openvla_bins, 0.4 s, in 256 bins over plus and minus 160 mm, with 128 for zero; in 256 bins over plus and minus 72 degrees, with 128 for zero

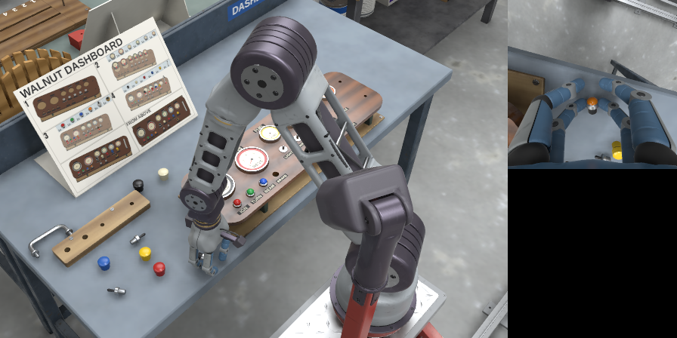R -98 207 1382, 1 67 74, -45 66 -59, 20, tips 19 -18 146, 18 18 147, -18 16 149, -18 -17 149. Base. Camera 1184, 0 -67 -74

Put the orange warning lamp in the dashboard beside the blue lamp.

138 84 99 118 153 137 40 128 128 128 128 128 128 128 128 128 128 128 128 128 128 128
